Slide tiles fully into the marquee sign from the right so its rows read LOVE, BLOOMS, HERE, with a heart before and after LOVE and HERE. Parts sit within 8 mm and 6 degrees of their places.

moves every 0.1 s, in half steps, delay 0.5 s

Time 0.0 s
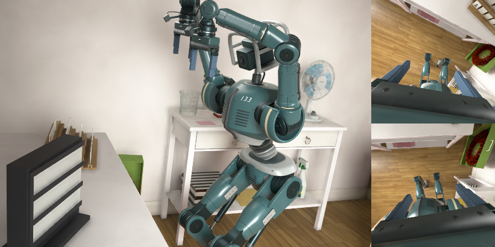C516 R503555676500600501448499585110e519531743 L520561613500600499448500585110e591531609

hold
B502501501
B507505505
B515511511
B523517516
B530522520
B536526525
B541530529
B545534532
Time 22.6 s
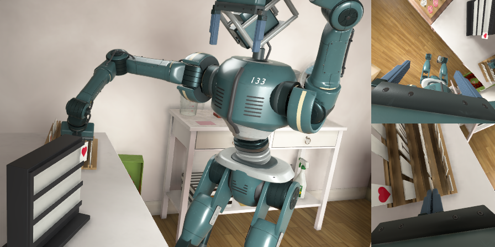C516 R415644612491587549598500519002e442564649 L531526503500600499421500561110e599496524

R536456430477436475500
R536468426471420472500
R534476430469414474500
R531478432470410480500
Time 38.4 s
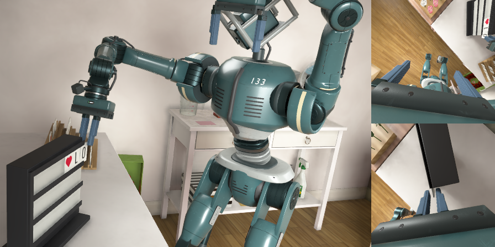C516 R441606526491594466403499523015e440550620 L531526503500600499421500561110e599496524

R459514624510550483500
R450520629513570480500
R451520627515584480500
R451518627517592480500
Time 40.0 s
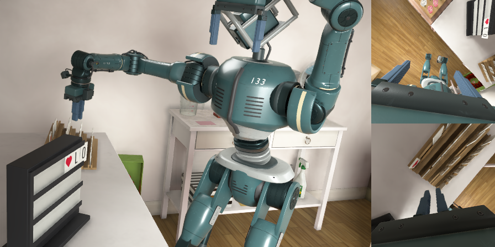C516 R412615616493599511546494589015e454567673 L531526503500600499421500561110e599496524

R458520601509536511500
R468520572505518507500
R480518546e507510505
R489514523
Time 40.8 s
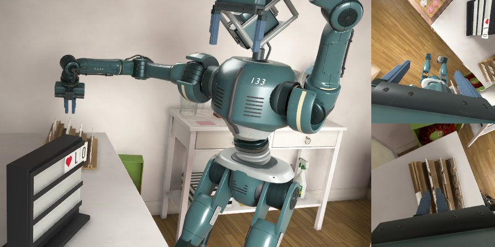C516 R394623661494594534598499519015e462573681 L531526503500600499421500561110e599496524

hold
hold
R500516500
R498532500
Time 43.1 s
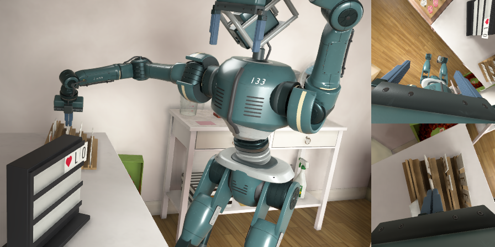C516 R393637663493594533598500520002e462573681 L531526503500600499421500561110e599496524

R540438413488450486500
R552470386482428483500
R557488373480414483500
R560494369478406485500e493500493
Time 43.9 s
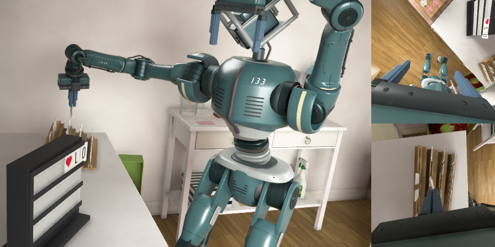C516 R401612646491597522585496553002e462574682 L531526503500600499421500561110e599496524

R560496369478402511500
R560494367478404517500
R560494367478406525500
R558494367478408529500
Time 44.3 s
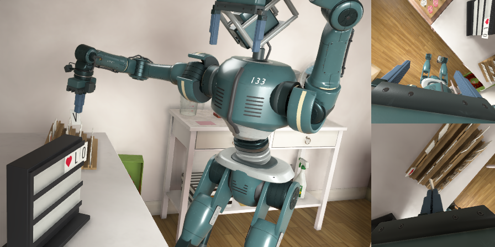C516 R413610619490599501531503595002e460573679 L531526503500600499421500561110e599496524

R558494367479410534500
R558492367481416536500
R552494372484434532500e463456418
R541494378487452524500
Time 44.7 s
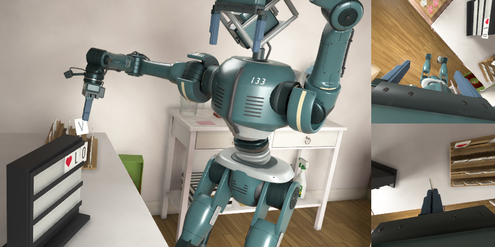C516 R426609592489597478461516591002e455568674 L531526503500600499421500561110e599496524

R523494392492472517500
R508500410495486507500
R497500435
R493500459
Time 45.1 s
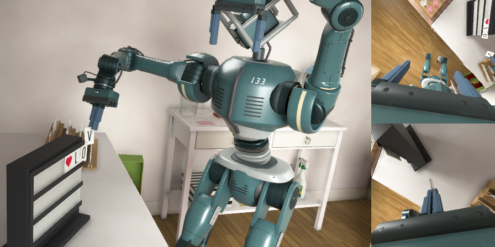C516 R439608564488590457412510546002e448562663 L531526503500600499421500561110e599496524

R493500475
R496500485
R497500494
hold
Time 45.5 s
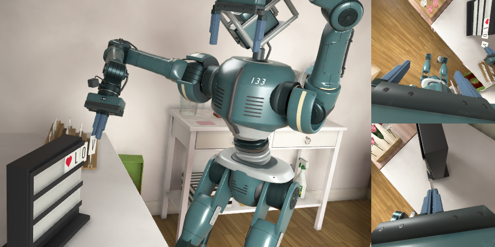C516 R444607542488585449403500523002e441554644 L531526503500600499421500561110e599496524

hold
hold
hold
R499500492500500502500
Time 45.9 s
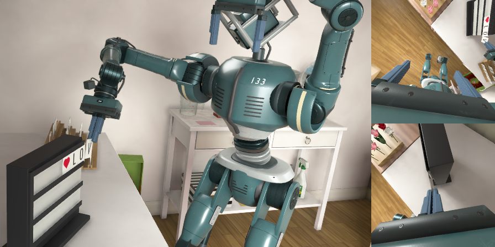C516 R443607535488585449403500522002e440552638 L531526503500600499421500561110e599496524

R498498486
R496498487
R493500495
R494504497
R499508496
R499506494506502499500
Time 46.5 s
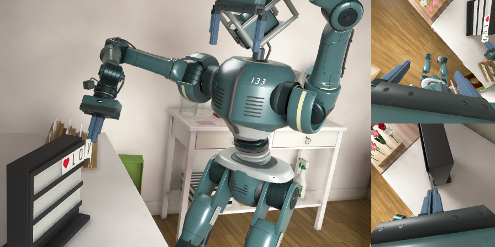C516 R443607535488585448403500522002e440552637 L531526503500600499421500561110e599496524

R497502492512502498500
R496496487519500496500
R496494483523500495500e503474444
R495492479521500495500e506474442
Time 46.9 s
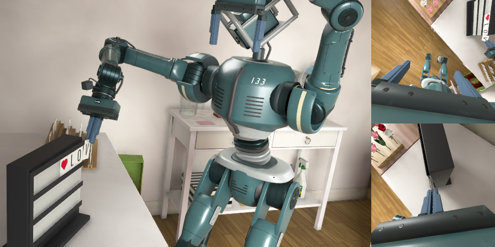C516 R442607533488585448403500522002e440552636 L531526503500600499421500561110e599496524

R497494477517500496500
R498498482
R500498488
hold
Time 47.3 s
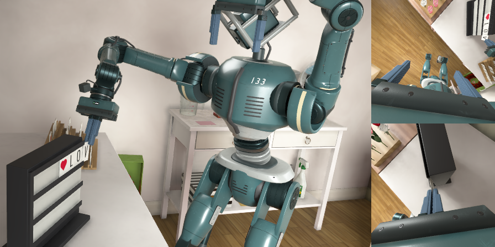C516 R442608531489589455403499523002e440550630 L531526503500600499421500561110e599496524

R500500498
hold
hold
R500500500500500500513
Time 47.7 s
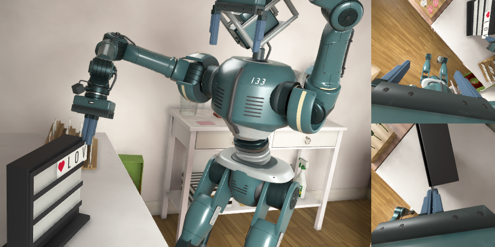C516 R441606527492594467403499523002e441546620 L531526503500600499421500561110e599496524

hold
hold
hold
R501498504
R505496521
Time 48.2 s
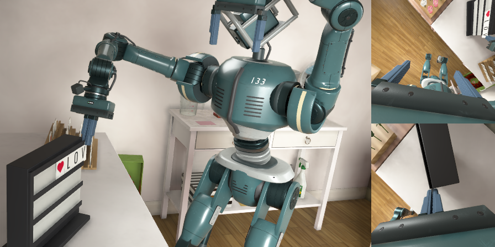C516 R441606526491594466403499523002e441546619 L531526503500600499421500561110e599496524

R508494543
R506498577503508496500
R500504603503518492500
R487518623508542487500
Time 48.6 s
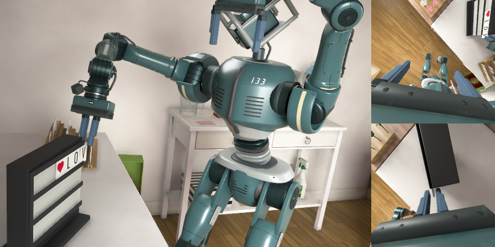C516 R441606526491594466403499523015e441546619 L531526503500600499421500561110e599496524

R478528632513568480500
R474532632515586478500e518528591
R475532628517594478500
R475530624517598482500
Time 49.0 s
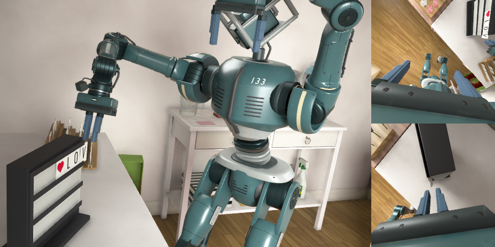C516 R442605535491594467403500525015e441547628 L531526503500600499421500561110e599496524

R475532626518602486500
R475530626517602490500
R475530626519602494500
R473528626518600500500
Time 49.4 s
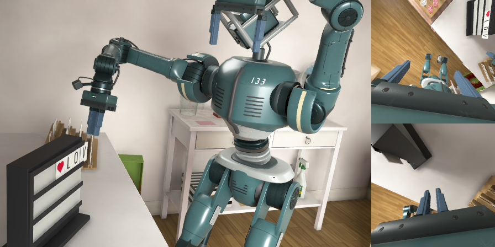C516 R438610562491597478423508564015e443554649 L531526503500600499421500561110e599496524

R473530626520600505500
R475530626519600509500
R475528626518600515500
R475528628520598519500
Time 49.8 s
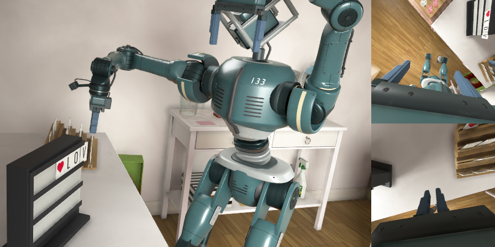C516 R433616588492600495486504599015e449563665 L531526503500600499421500561110e599496524

R475530628519592521500
R475532624515572520500
R477532614510552515500e548502537
R482530586507528509500e535492527
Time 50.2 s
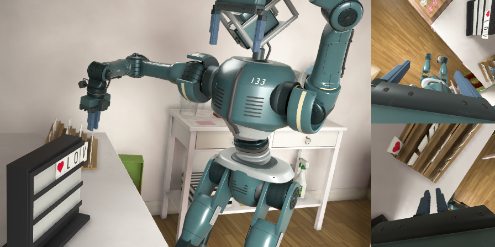C516 R428622614493599513555493583015e458571677 L531526503500600499421500561110e599496524

R488526557503510504500e522496515
R492518527
R496512512
R500506502500500500500
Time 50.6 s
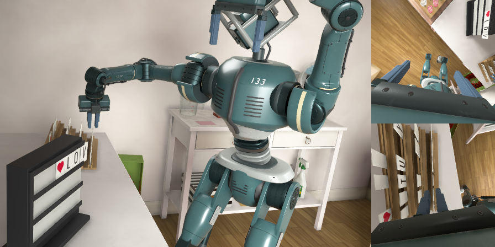C516 R422629640493595530595496532015e468576687 L531526503500600499421500561110e599496524

hold
hold
R500500500
hold
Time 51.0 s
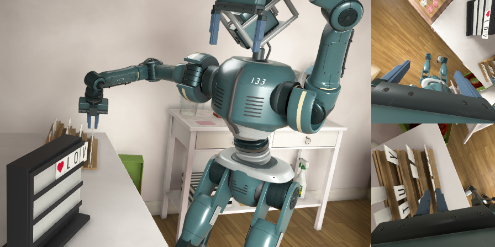C516 R420634654493594533598500519015e474575691 L531526503500600499421500561110e599496524

hold
R500516500
R502532498
R500544498
R500546500
R500540500
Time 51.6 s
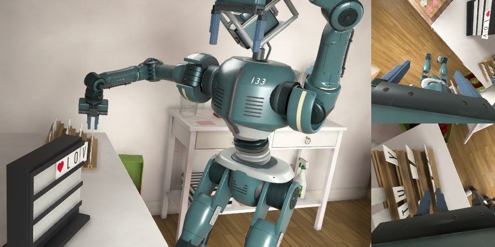C516 R420635654493594533598500519015e474575691 L531526503500600499421500561110e599496524

R500532500e495506495
R500520500
hold
hold
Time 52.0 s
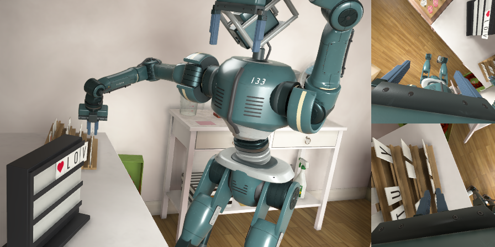C516 R420642654494594533598500519015e473575690 L531526503500600499421500561110e599496524

hold
R500500500500500500485
hold
hold
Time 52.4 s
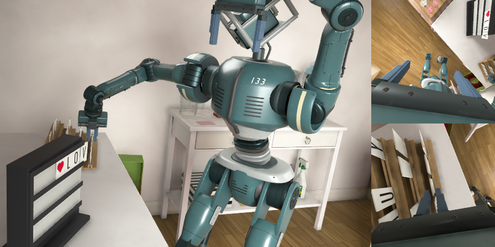C516 R420648654494594533598500519015e472575689 L531526503500600499421500561110e599496524

hold
R500490500
R500476500
R502456500
R502434498500498500500
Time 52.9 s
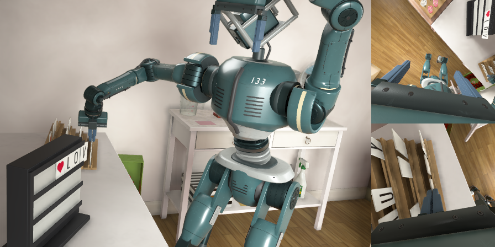C516 R420648654494594533598500519002e472575689 L531526503500600499421500561110e599496524

R504416488498490498500e509504505
R506404469495478493500e496496497
R514414437489458488500e483486490
R523440404484434484500
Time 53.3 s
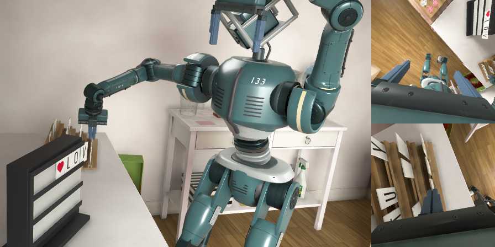C516 R420644654493594533598500519002e472575690 L531526503500600499421500561110e599496524

R528466385480418483500
R528478379478410485500
R528484379479406489500
R530484379478404495500e466496471
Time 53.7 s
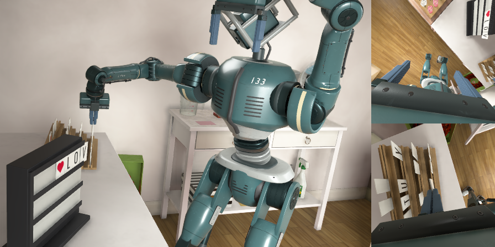C516 R421626650492595529595498531002e474575691 L531526503500600499421500561110e599496524

R530484379478406501500e466496469
R528484381477408505500e464490465
R528484381478406511500e463486461
R528482381480408515500
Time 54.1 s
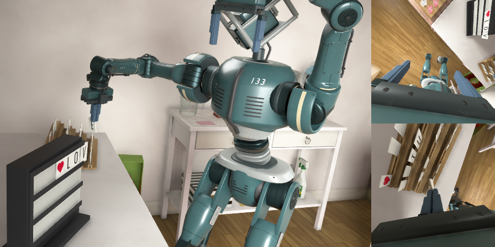C516 R427619626491599511560497580002e468572687 L531526503500600499421500561110e599496524

R528480381479408521500
R528480383480410526500
R528480381480412532500
R529480377481414536500
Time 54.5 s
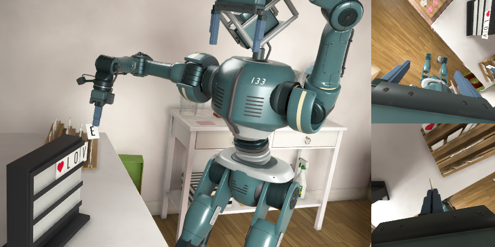C516 R433615600490599489495511599002e460570680 L531526503500600499421500561110e599496524

R525480376481424536500
R518482379486440532500e465472419
R509486390489460523500
R500492409494480513500
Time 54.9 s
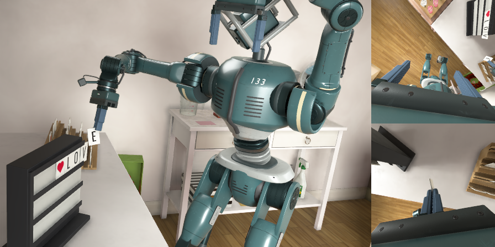C516 R440611576489594468433517572002e452566670 L531526503500600499421500561110e599496524

R493498432497494506500
R490498454
R492498471
R494500483
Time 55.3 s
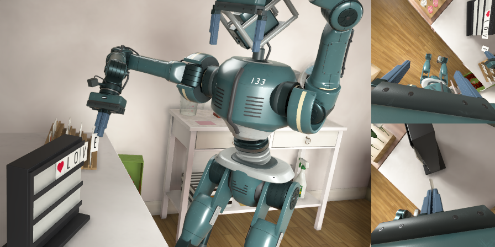C516 R445608550488586451404503528002e444561654 L531526503500600499421500561110e599496524

R497500492
R499500496
hold
hold
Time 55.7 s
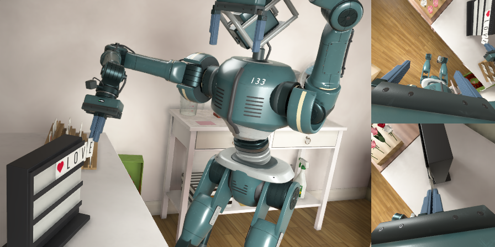C516 R444607537488585449403499523002e440558640 L531526503500600499421500561110e599496524

hold
hold
hold
hold
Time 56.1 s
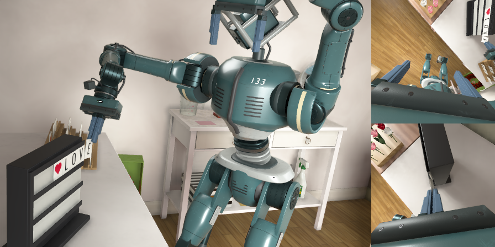C516 R443607535487585449403499523002e440558638 L531526503500600499421500561110e599496524

R498500502
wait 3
R499500492
R496500483
R496502485
R495502493
R496504497
R496506497
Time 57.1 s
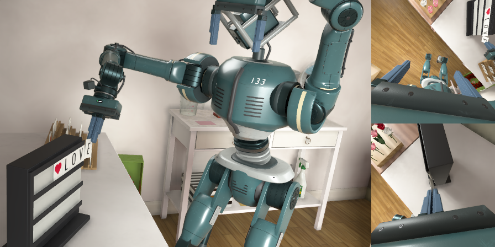C516 R443607535487585449403499523002e440558638 L531526503500600499421500561110e599496524

R497506494504502499500
R495504491512502498500
R496498487519500496500
R494496483523500495500
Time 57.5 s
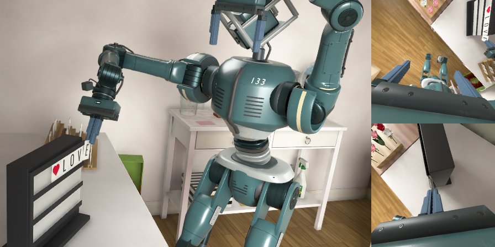C516 R442607533488585449403500523002e439558636 L531526503500600499421500561110e599496524

R495496479523500495500
R495498477517500496500
R496500481508500499500
R499500490
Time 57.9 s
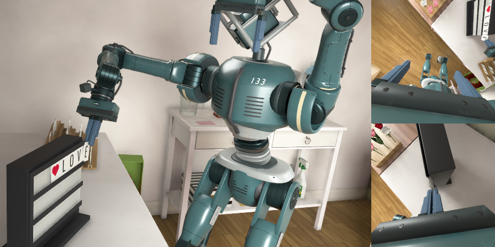C516 R442608532489587452403500523002e439557633 L531526503500600499421500561110e599496524

hold
hold
R500502498500500500513
Re502490498
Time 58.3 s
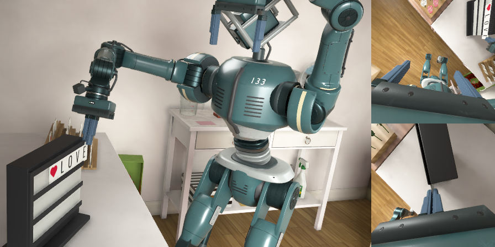C516 R441607528492593465403500523002e439554622 L531526503500600499421500561110e599496524

hold
hold
R501498504
R506496519
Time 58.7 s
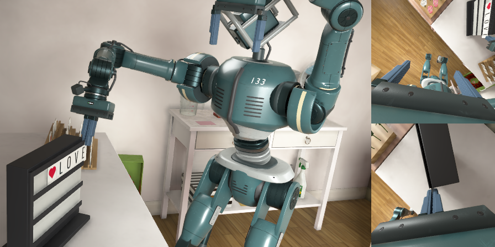C516 R441607526491594466403499523002e440554620 L531526503500600499421500561110e599496524

R507492539500504498500
R499492568499516494500
R486496587496534485500
R473502581493560475500
